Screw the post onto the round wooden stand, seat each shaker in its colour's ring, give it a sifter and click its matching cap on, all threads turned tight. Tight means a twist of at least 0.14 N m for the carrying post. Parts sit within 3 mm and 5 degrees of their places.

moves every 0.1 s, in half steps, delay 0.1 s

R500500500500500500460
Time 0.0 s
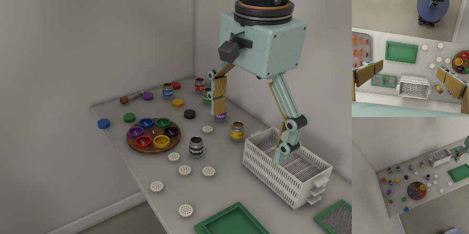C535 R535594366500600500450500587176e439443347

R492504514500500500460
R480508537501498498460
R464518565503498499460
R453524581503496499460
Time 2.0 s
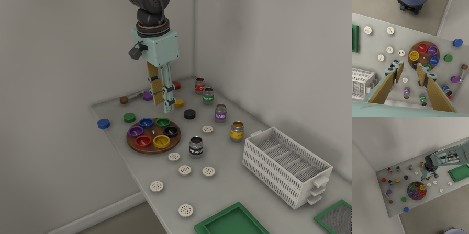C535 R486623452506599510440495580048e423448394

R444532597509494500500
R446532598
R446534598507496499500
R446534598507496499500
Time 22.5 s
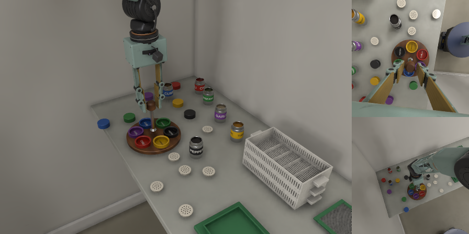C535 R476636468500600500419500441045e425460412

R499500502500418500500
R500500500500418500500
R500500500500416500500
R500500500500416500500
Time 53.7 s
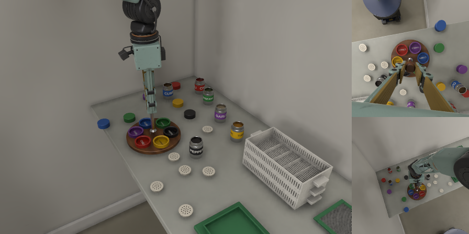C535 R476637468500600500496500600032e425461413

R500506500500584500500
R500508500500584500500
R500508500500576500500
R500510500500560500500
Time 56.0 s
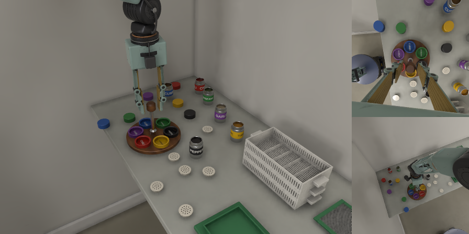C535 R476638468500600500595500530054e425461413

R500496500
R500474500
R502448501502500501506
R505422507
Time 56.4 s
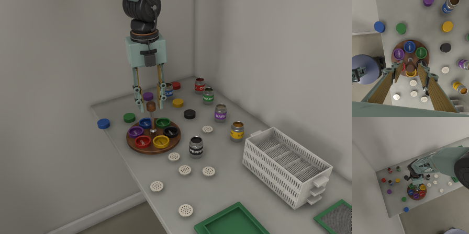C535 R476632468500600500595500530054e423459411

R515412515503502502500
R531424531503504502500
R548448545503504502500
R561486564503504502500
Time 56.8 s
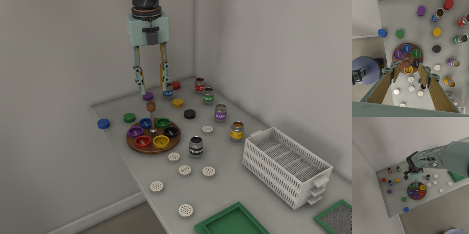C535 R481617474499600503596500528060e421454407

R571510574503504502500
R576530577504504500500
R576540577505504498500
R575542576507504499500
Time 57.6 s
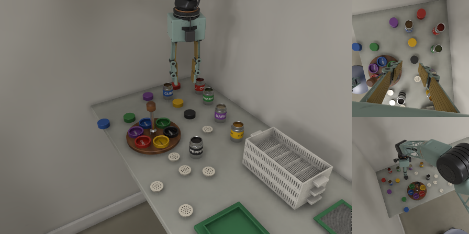C535 R511629504496600507598502522060e442486425

R575546576508504498500
R575544576511506497500
R574546573
R566546566509504496500
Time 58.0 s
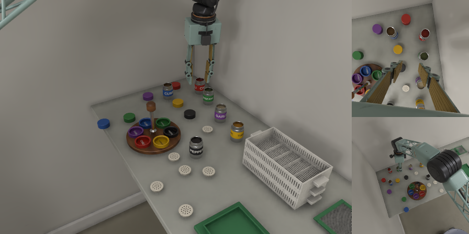C535 R526637519496599510598502519060e452509433

R556546556509504496500
R540540538
R527534526
R513522514
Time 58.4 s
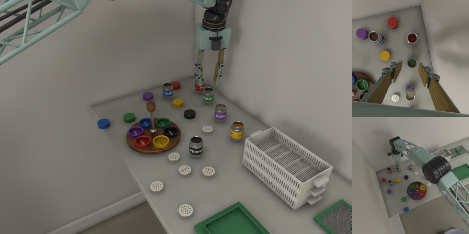C535 R535645527496599512598501517060e457526437

hold
hold
hold
R500520500
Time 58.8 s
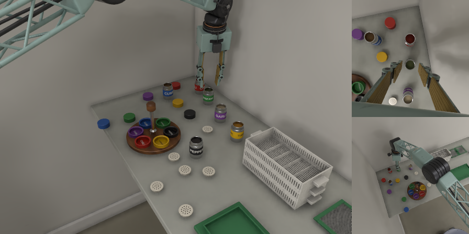C535 R535646528498599514598500517060e457526437

R499540497
R499548497
R500534500
R500514500
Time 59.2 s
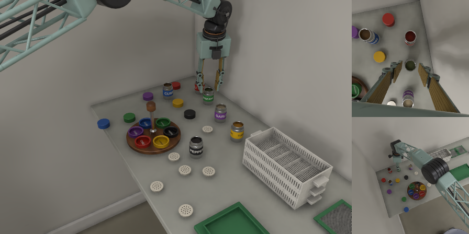C535 R535653528498599514598500517060e458530438

hold
R500500500
R500500500500500500460
R500502500500500500460
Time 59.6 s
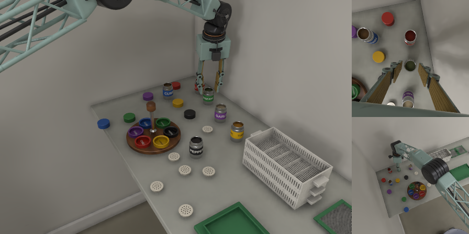C535 R535654528498599514598500517060e458530438

R500500500500500500460
R500500500500500500460
R500500500500500500460
R500500500500500500490
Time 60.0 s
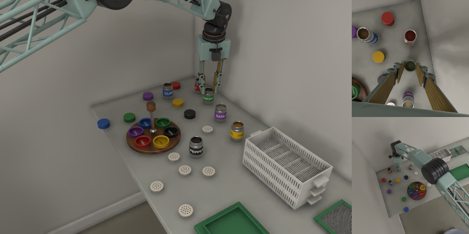C535 R535654528498599514598500517042e458530438

R498498499500500500490
R491480491500500500490
R479462479
R458450461500502500500
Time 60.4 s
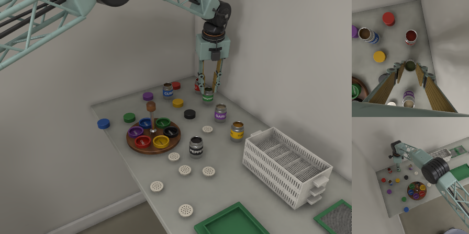C535 R533651526498599514599499517042e457523437

R441456446499504502500
R427466434496506503500
R423472428496506503500
R420480426495504504500
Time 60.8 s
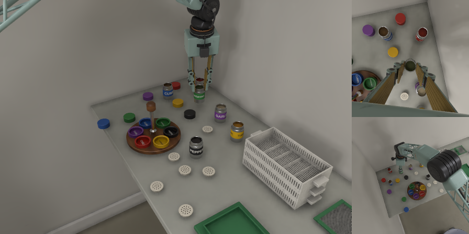C535 R519644513500599516599498513042e448498429

R420482426495504504500
R419484428495504504500
R419484428495506504500
R420484426495506504500
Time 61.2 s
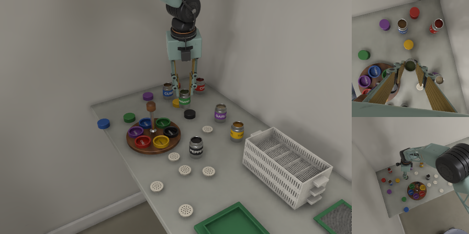C535 R503640498501599516600498510042e439480421

R422490427495504504500
R429500435495504504500
R439512445
R457524462497502505500
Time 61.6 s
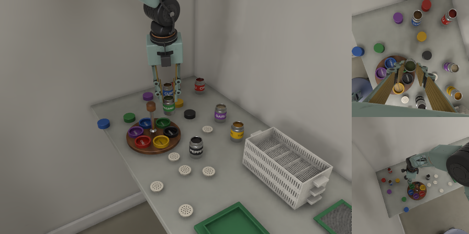C535 R488640484501599515600498506042e432468415

R477528480
R490522492
hold
hold
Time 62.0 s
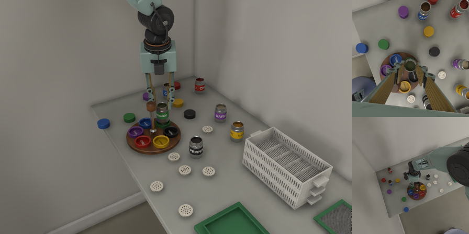C535 R485644481499599514600500506042e433469416

hold
R500510500
R501518498
R503522499
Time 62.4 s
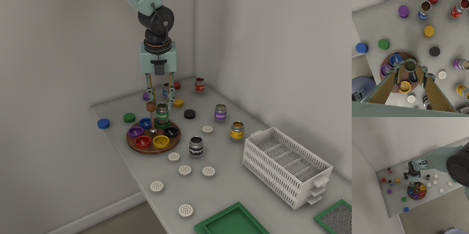C535 R485646481499599514600500506042e434470416

R500520500
R500518500
R500514500
R500506500
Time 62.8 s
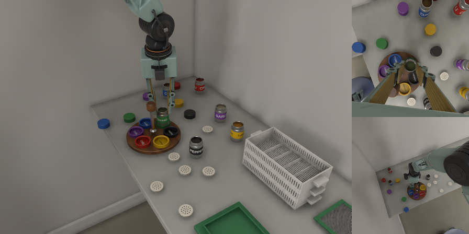C535 R485650481499599514600500506042e435472418

hold
hold
R500500500
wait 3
R500500500500500500510
R500500500500500500508
hold
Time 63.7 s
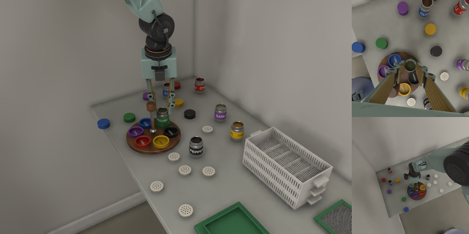C535 R485650481499599514600500506047e435472418

hold
R502492501
R501470503
R506446510500502500510
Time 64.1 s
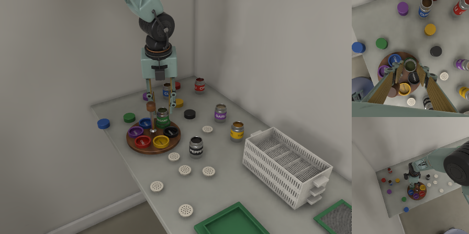C535 R485647482499599514600500506050e434471417

R513430526500506500500
R527434547502508501500
R540450568502508501500
R548474582504508500500
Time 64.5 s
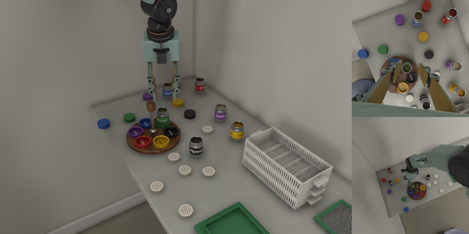C535 R490634490500599515600500501060e431468416

R552498591504510500500
R553510594505510498500
R557518596505510498500
R555520595508510498500
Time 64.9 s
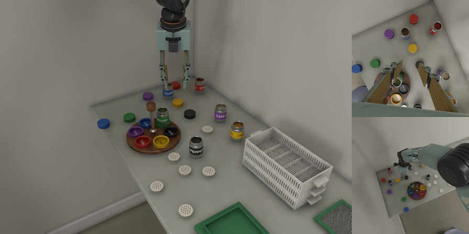C535 R501634509500599516600501494060e436481425

R556518593508510498500
R555518595508508498500
R556520597509508496500
R556522597509510496500
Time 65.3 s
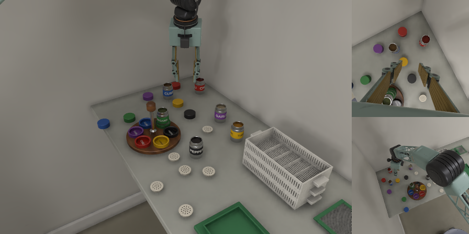C535 R512638528501598519599501488060e442498435

R555522595509510496500
R552524591509510496500
R548526579509508496500
R539526565507506495500
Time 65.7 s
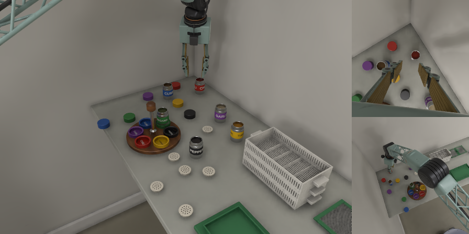C535 R523641546503598521598501482060e447520444

R529528546
R517526530506502497500
hold
hold
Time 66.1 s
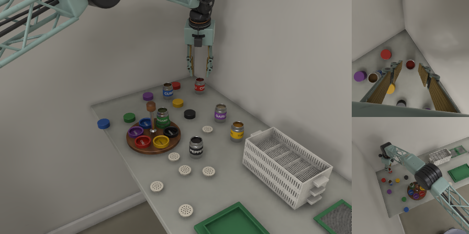C535 R527646552504597523598501480060e449531447

hold
hold
R500524500
R498540499
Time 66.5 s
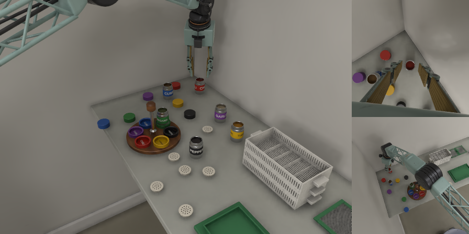C535 R527647552505597524598500480060e449530447

R498548499
R498532499
R500516500
hold
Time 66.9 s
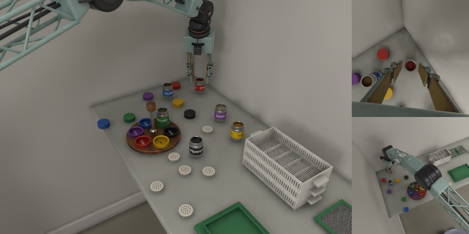C535 R526654552505597524598500480060e450534447

hold
R500498500500500500460
R500500500500500500460
R500500500500500500460
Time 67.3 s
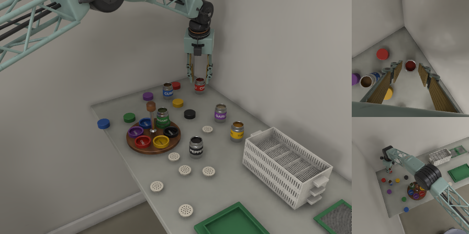C535 R526654552505597524598500480051e450534447

R498500499500500500460
R500500500500500500490
R500500500500500500490
R500496500500500500490
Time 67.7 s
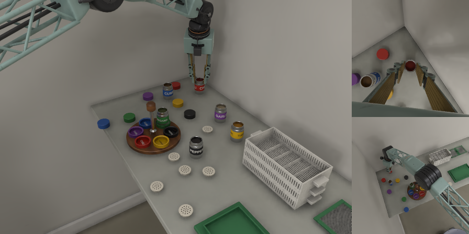C535 R526654552505597524598500480041e450534447

R495476493
R489454483
R477432462498494499500
R467430440497488501500
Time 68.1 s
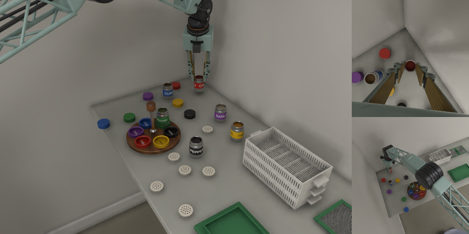C535 R524647549505597525598499481041e448522444

R456438423497486501500
R453444416498484503500
R449456415495484504500
R448458412495484504500
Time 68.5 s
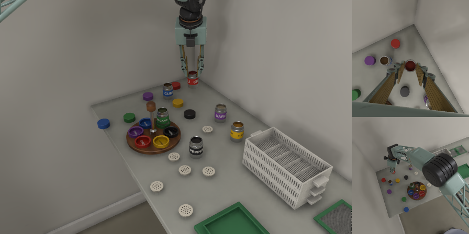C535 R515635532504596526600498492041e442496434

R447460411495484504500
R448458409495484504500
R448458412495484504500
R448460412495484504500
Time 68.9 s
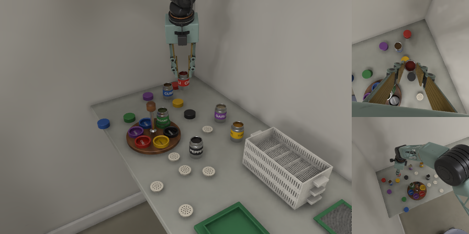C535 R504627514501596526600498502041e436477422

R448460412495484504500
R448460412495484504500
R448460412495484504500
R448458412495484504500
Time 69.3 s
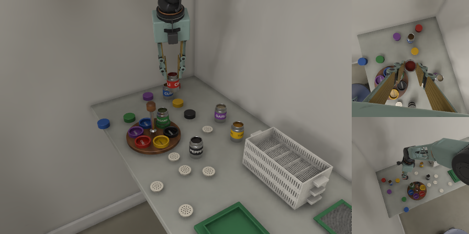C535 R493619495499596526599498513041e429462409

R448460412495484504500
R448460412495484504500
R448460412495484504500
R448460412495484504500
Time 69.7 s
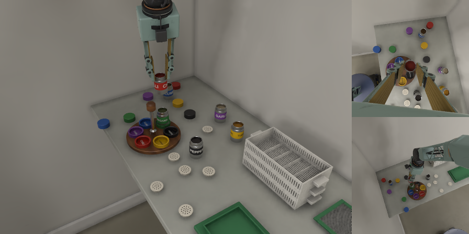C535 R482610477496597526597498524041e422449397

R447468411495484504500
R448480412496484503500
R454506422496486503500
R463532436495486504500
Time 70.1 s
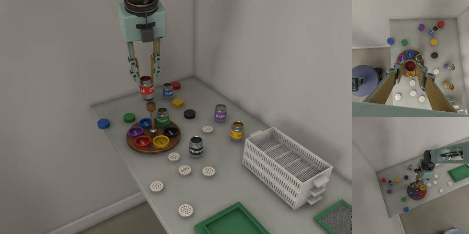C535 R472606459493597525594498533041e415440385

R474568456495486504500
R485592473496484503500
R493608487497484501500
R497606496498486499500
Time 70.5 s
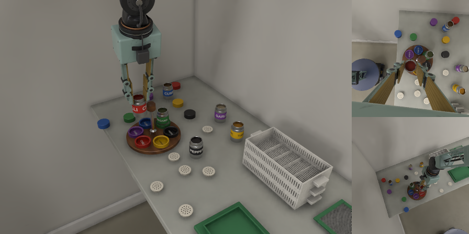C535 R468624452489597522590500544041e423446390

R501596498498488499500
R500582500501490498500
R500562500501494498500
R500542500
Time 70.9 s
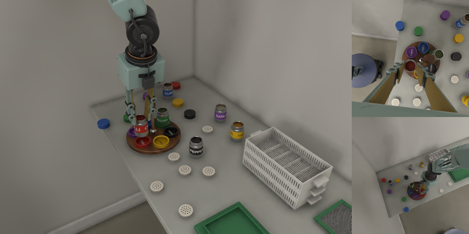C535 R468641452487597521587500550041e433457398

R501520498
R500508500500500500500
hold
hold
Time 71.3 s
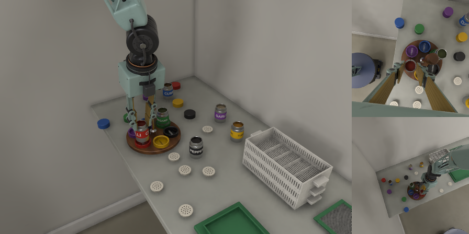C535 R468644452488597521586500550041e434459399

R499512497
R498524495
R500530496
R501522498
R500512500
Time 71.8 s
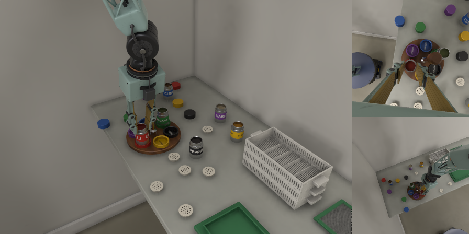C535 R468649452488597521586500550041e437462401

hold
hold
hold
R500502500500500500510
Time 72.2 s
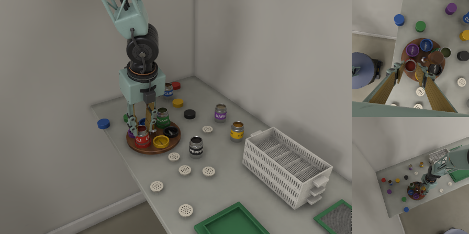C535 R468650452488597521586500550041e437462401

R500502500500500500508
hold
hold
R503486499
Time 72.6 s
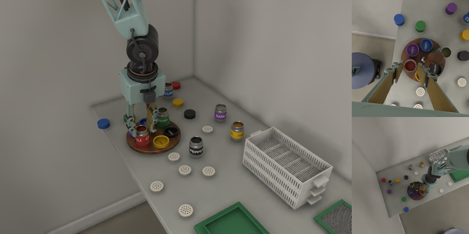C535 R468650452488597521586500550050e437462401

R507462495498498499500
R524440486498496499510
R548436476497492498500
R573450463495490497500
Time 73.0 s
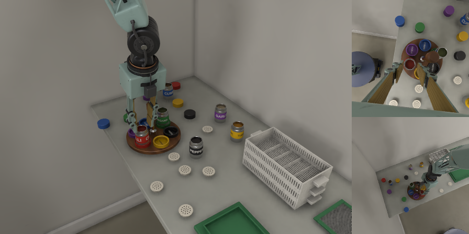C535 R471641450488597520585500552054e434456395

R590470454493488496500
R599488450493488496500
R602500449491488495500
R604506453491488495500
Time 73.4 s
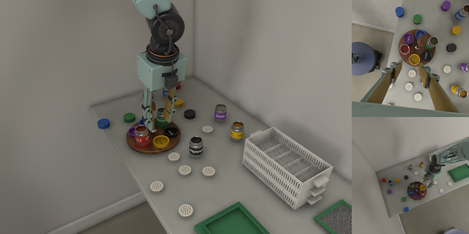C535 R489635441489598516581500559060e441458389

R609508460492488493500
R612506475493488492500
R613506494493488492500
R611506518493488492500
